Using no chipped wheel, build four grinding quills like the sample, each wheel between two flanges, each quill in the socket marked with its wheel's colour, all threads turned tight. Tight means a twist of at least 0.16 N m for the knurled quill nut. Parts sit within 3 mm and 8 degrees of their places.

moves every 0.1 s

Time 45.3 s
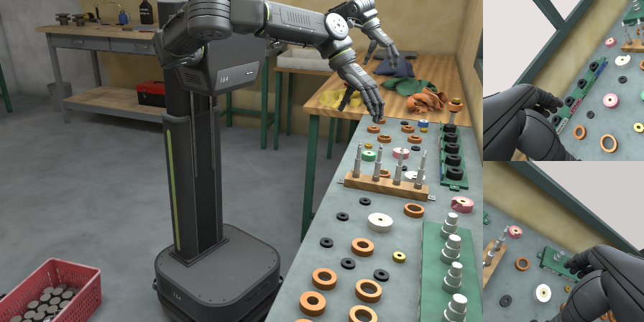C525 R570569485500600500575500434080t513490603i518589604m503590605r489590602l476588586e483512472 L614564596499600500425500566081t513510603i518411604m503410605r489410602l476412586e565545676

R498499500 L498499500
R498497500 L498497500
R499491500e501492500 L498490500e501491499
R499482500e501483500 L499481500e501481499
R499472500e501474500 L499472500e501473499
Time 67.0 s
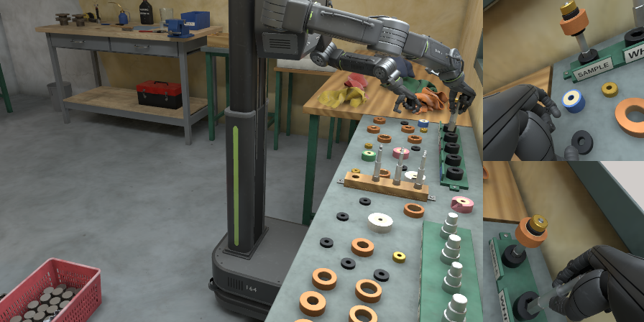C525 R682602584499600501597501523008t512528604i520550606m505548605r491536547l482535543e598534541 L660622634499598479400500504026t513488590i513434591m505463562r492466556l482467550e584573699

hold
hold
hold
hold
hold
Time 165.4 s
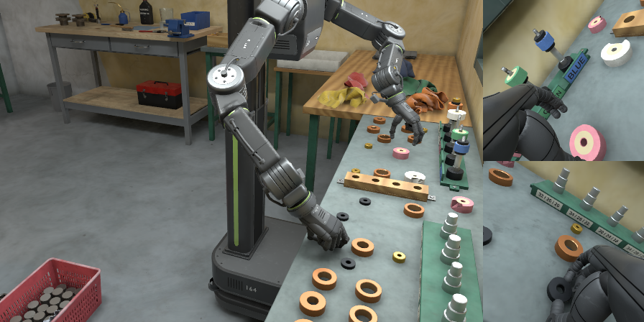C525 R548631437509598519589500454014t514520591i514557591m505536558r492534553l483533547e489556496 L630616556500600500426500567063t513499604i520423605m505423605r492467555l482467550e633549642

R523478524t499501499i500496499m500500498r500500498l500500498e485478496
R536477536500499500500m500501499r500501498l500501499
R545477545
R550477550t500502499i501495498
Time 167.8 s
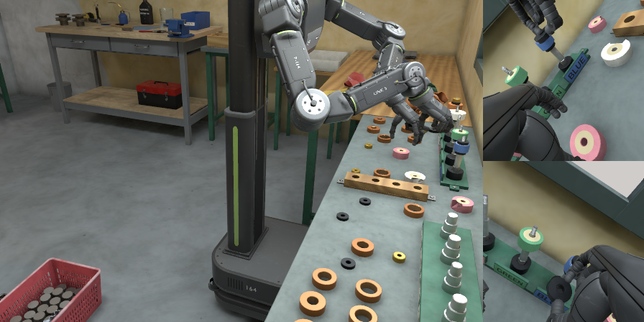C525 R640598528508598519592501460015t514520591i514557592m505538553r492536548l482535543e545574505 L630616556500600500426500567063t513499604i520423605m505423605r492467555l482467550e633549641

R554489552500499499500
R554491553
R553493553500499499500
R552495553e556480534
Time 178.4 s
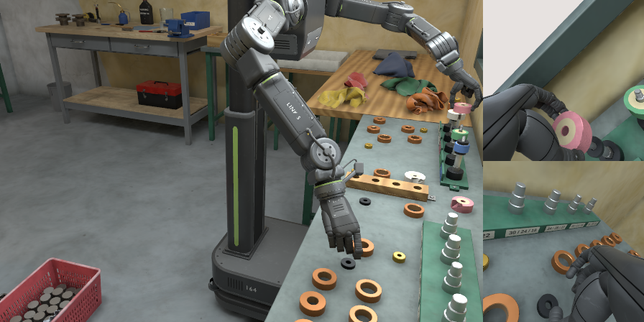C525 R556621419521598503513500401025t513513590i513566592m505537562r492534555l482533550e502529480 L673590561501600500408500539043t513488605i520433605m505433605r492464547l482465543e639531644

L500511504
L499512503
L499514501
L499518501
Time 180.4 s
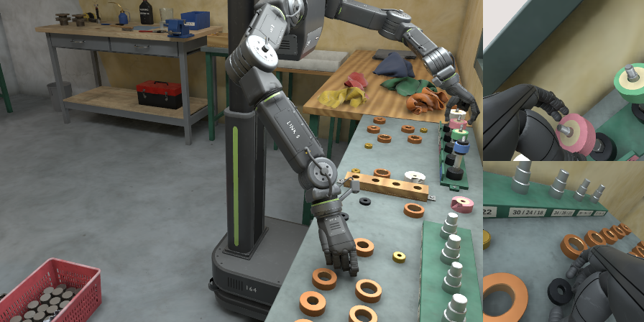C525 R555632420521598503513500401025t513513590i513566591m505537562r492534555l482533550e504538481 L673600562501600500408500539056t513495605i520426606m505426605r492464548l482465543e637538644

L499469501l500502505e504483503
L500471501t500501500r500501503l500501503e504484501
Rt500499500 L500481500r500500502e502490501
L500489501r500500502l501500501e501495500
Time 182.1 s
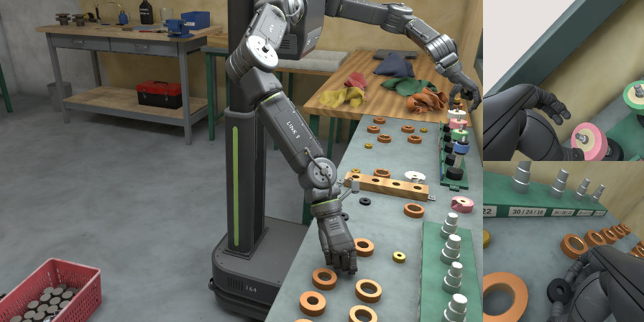C525 R555633420521598503513500401015t514518590i514556592m505537562r492534555l482533550e504539481 L673591562501600500408500539037t513486605i520437605m505436605r492466555l482467550e639532645

Rt500502500i500498499m500500499r500500499l500500499 Lt500499500i500499500r500500501
Rt501504499i501496498m500500497r500500497l500500498 L498499501t500501500r500500501l500500501
R500493501t500504499l501500498 L491497503500498500500
R501486503500499500500t500504499i501495498m500500497l501500498 L480496505500497500500
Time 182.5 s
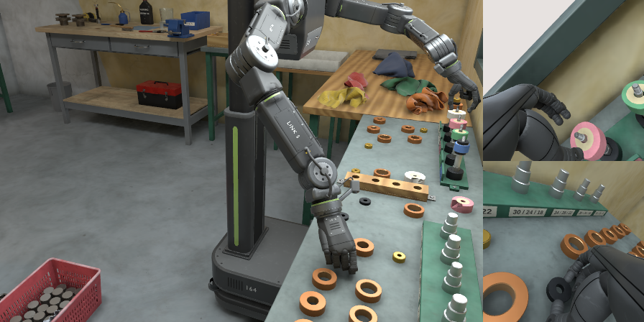C525 R555632420521598503513500401014t514520590i515557591m505537559r492534553l482533548e504538481 L672591562501600500407500538038t513486604i520435605m505435605r492466555l482467550e639532645

R510479512499497500500t500502499i501496499m500500497r500500498l501500498 L465496509499496500500e501499507
R520475524499494500500t500501499l500500498 L451498511499495501500e502491505
R533474537500491500500i500496499r499501498 L442505513499493501500e503482499
R540473545500489500500l500501499 L437512514500493501500e503476490
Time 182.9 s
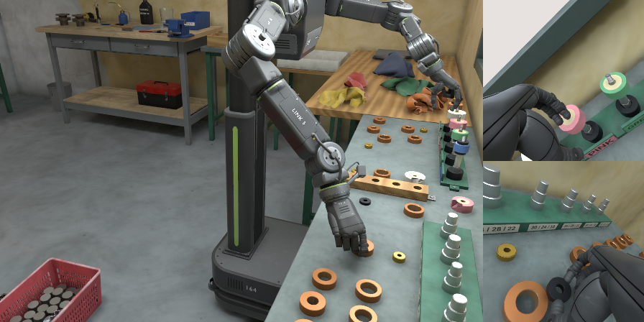C525 R562625427520598504519500402014t514520590i514557592m505537557r492534551l482533546e502532480 L657591564500600499405501532038t513486604i520435605m505435605r492466555l482467550e639530647

R545474549500487500500 L435521515500492501500e501478479
R548474551500487500500t500502499i501495498l500501499 L435526515501493501500e499481472
R549475552500486500500t500503499m500501499r500501499 L436530516501492501500e496483463
R549476553500486500500t500504499i501494498m500501498l500501499 L437532516501493501500e493489458
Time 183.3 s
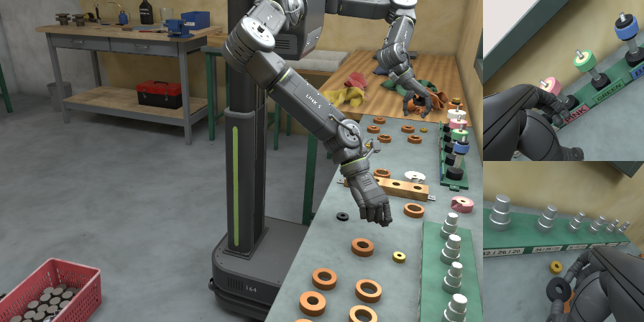C525 R576617443519598506533499406014t514520591i514557592m505537556r491535550l482534545e502529479 L637600568500600499403500525038t513486604i520435605m505435605r492466555l482467550e639524640

R549476553501486499500r500501498l500501498 L438535515500493501500e489495452
R549477553501486499500m500500498 L439536515500493501500e484496445
R549478553501486499500m500500498r500501498 L442536514500493501500e479498441
R549479553500486500500l500500499 L447534514501494500500e475500441
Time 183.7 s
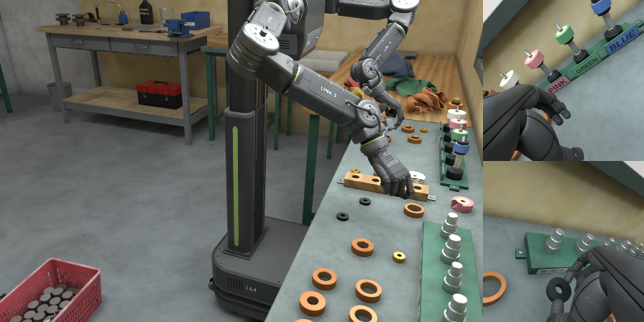C525 R592611459518598509547500412014t514520591i514557592m505538554r492536548l482535544e505532479 L618611572500600499401500517038t513486604i520435605m505435605r492466555l482467550e636522624

R549479553500486500500 L457528511501495500500e475504450
R549480554500486500500 L468522509501496500500e479504462
R550480554500487500500 L480513506e486504477
R550481554500486500500 Le493502489
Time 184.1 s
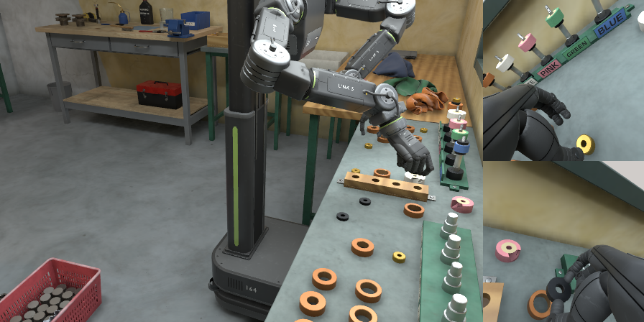C525 R607605476516598512559500419014t514520591i514557592m505538553r492536547l481535543e512540480 L609618574500600500401500513038t513486604i520435605m505435605r492466555l482467550e629524610

R550482554500486500500
R550483554500486499500
R550483554500486499500
R550483554500486499500
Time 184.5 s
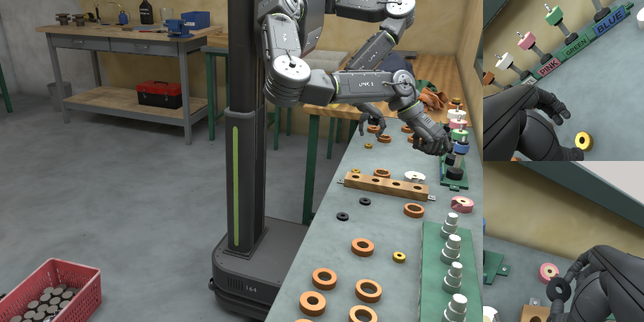C525 R623600493515598514571500429014t514520591i514557592m505538553r492536547l481535543e525549482 L608618574500600500401500513038t513486604i520435605m505435605r492466555l482467550e629524609

R550484554500486500500t500502499e553519514
R551485555500486500500t500503499e556516517
R551486555500486500500e557512519
R551487555500486499500t500502499i501495498m500500501r500500501l501500501
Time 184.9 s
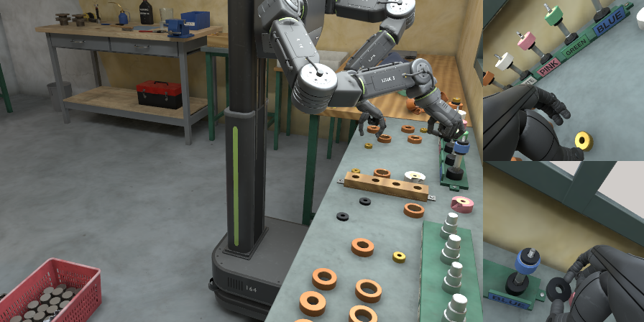C525 R639595510512598516581500441014t514520591i514557592m505538553r492536547l481535543e541555488 L608618574500600500401500513038t513486604i520435605m505435605r492466555l482467550e629524609

R551491555500486499500m500500502l501499501
R550496555500486499500r500499502
R549499554500487500500
R547502551500487500500t499503498i501494497r499500500
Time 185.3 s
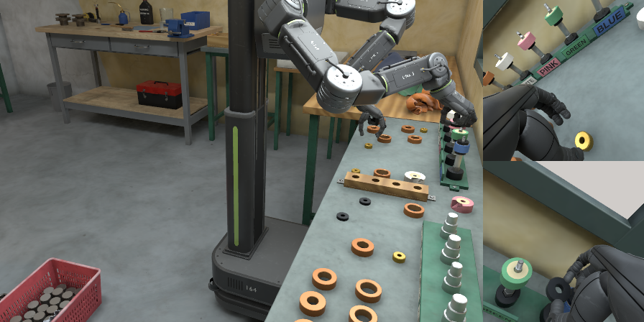C525 R654594527509598518589500454014t514520591i514557592m505538555r492535549l482534544e558558497 L608618574500600500401500513038t513486604i520435605m505435605r492466555l482467550e628524609

R539502543500490499500t499504498m500500499r500501499l500501499
R529502533500492499500m500500498r500501498
R517501520i501494498
R508500510
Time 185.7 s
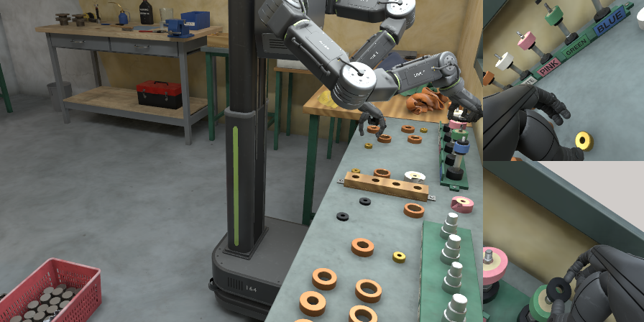C525 R663595538508598519592500462014t513520591i514557592m505538553r492536548l482535543e569558506 L608618574500600500401500513038t513486604i520435605m505435605r492466555l482467550e628524609

Rt500503498e505497502
Rt501501499i501496499m500500501
Rt500500499m500500502r500499502l500499501
Rm500499503l500499502
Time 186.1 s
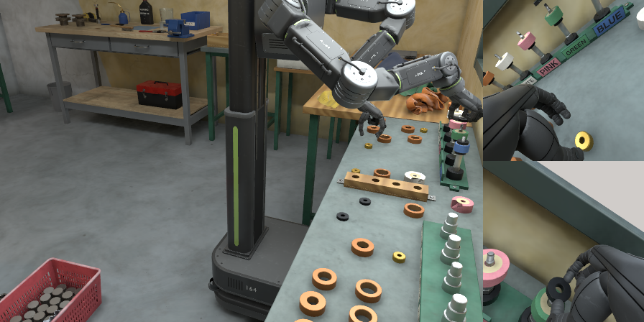C525 R664595538508598519592500462014t514520591i515557592m505537555r492535548l482534544e570558506 L608618574500600500401500513038t513486604i520435605m505435605r492466555l482467550e628524609

Rr500499502
R498502499501500499500
R497506497502500498500
R497509497503500498500
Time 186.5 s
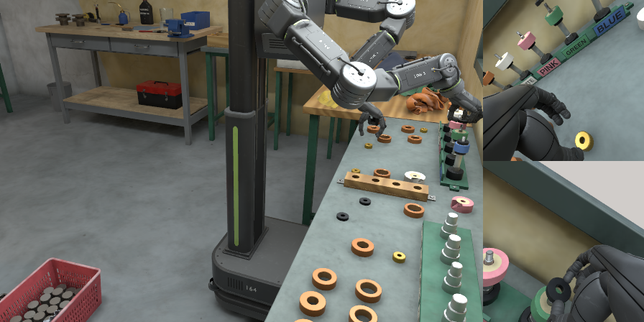C525 R664596537509598520592499462014t514520590i515556592m505537556r492535550l482534545e569558505 L608618574500600500401500513038t513486604i520435605m505435605r492466555l482467550e628524609

R497511498502500498500
R498512500
R499512501
R499512501
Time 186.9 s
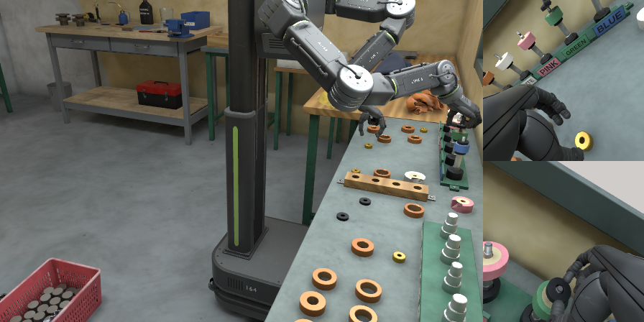C525 R663600537510597522592499462014t514520590i515556592m505537556r492535550l482534545e567560505 L608618574500600500401500513038t513486604i520435605m505435605r492466555l482467550e628524609

R499512501
R499509501
hold
hold
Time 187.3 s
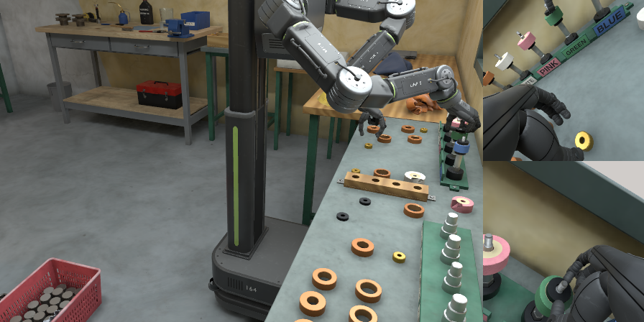C525 R663603537510597522592499462014t514520590i515556592m505537556r492535550l482534545e567561506 L608618574500600500401500513038t513486604i520435605m505435605r492466555l482467550e628524609

hold
hold
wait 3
R500498502
hold
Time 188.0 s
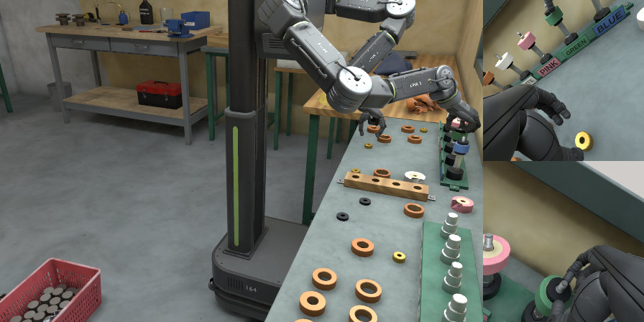C525 R663603537510597522592499462014t514520590i515556592m505537556r492535550l482534545e567561506 L608618574500600500401500513038t513486604i520435605m505435605r492466555l482467550e628524609

hold
R499499501
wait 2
Ri500498499
Rt499500500i500499500
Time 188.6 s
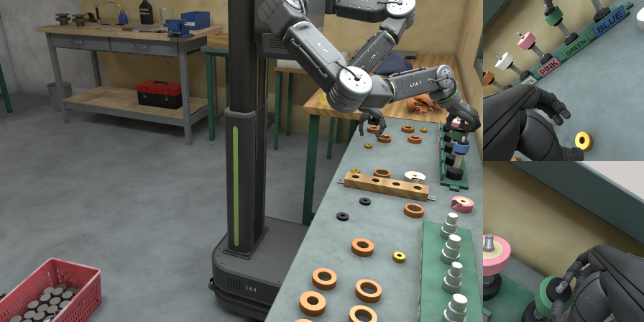C525 R663603537510597522592499462014t514520590i515556592m505537556r492535550l482534545e567561506 L608618574500600500401500513038t513486604i520435605m505435605r492466555l482467550e628524609

Rt500499500i500501500
R499498501t500498500i500502500
R499490501t500497500i500503500
R497481500t500496500i500503500
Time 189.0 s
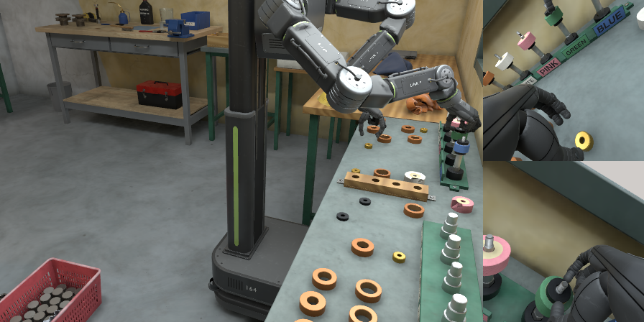C525 R663602537510597522592499462017t513518590i514559592m505537556r492535550l482534545e567561506 L608618574500600500401500513038t513486604i520435605m505435605r492466555l482467550e628524609

R487475493t499494500i499508499m500500502r500500502l500500501
R475475484t500496500m500500504l501499502
R460483473i499505499m500500505l501499503
R449493465r500500502e452492464
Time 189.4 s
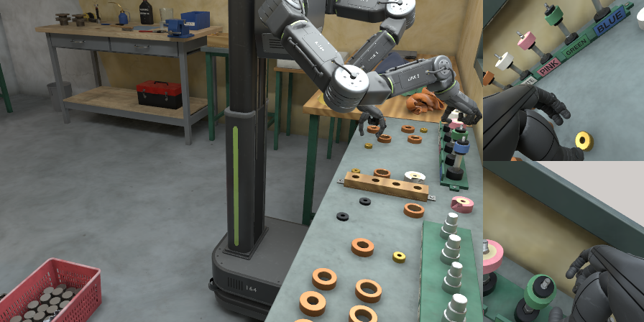C525 R658595533511597521592498461026t513512591i514566591m505536560r492535552l482533547e562559500 L608618574500600500401500513038t513486604i520435605m505435605r492466555l482467550e628524609

R442501461m500500502l500499502
R439506459m500500501r500500502
R438508459l500500502
R439510459r500500502
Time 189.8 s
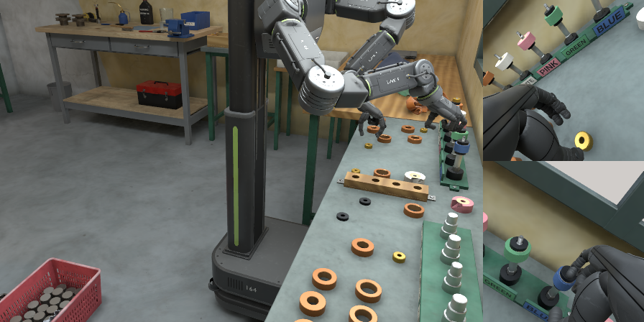C525 R640596520511597521592498461026t513512591i513566591m505536562r492535554l482532549e544556489 L608618574500600500401500513038t513486604i520435605m505435605r492466555l482467550e629524609

R439511459
R439513459
R439514460r500499501
R439514460
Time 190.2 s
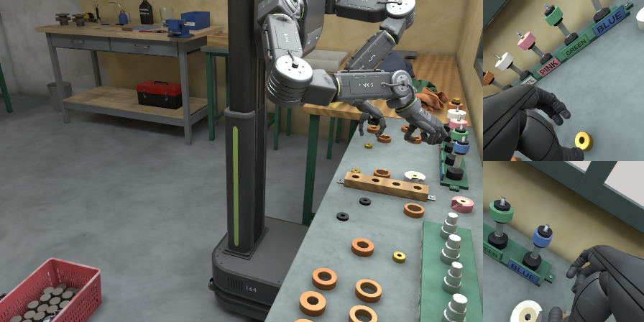C525 R621600506511597522592498461026t513512591i513566591m505536562r492535555l482533550e523548482 L608618574500600500401500513038t513486604i520435605m505435605r492466555l482467550e629524609

R440515460499499501500
R440516460
R441517460
R441518461499500501500
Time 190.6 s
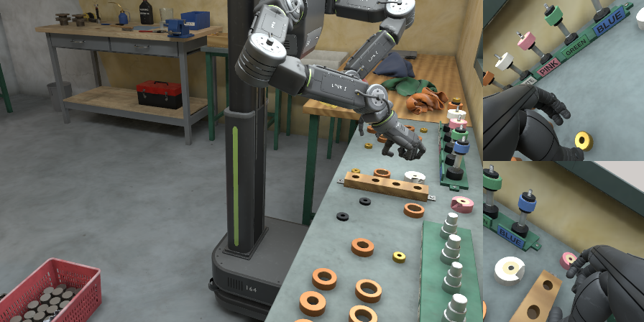C525 R602606493510597521593498462026t513512591i513566591m505536562r492534556l482533550e508535479 L608618574500600500401500513038t513486604i520435605m505435605r492466555l482467550e629524610

R441519461
R441520461499500502500
R441521461
R443521462
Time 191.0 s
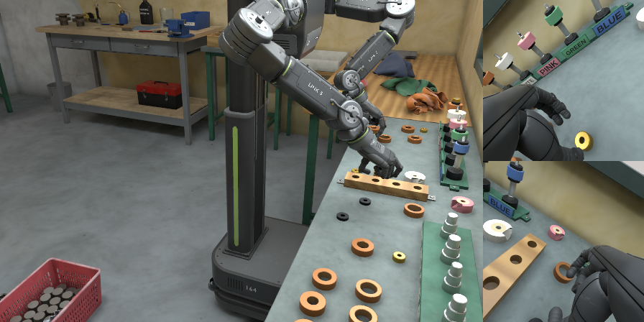C525 R584612480509597520593499462026t513512591i513566591m505536562r492534556l482533550e500523479 L608618574500600500401500513038t513486604i520435605m505435605r492466555l482467550e629524610

R451518468
R461514475
R469512481499500501500
R473510484
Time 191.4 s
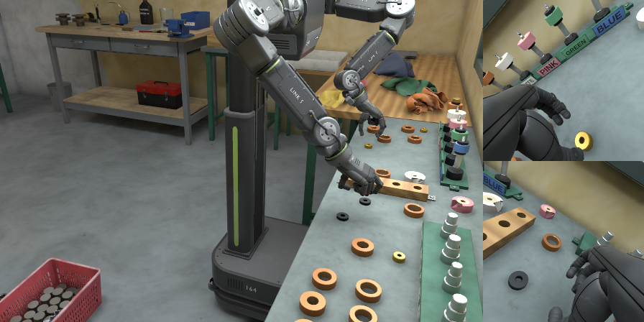C525 R571618470509598520593499462026t513512591i513566591m505536562r492534556l482533550e499518480 L608618574500600500401500513038t513486604i520435605m505435605r492466555l482467550e629524610

R475510485e506494497
R476509486e507495497
R482507490e506497497
hold
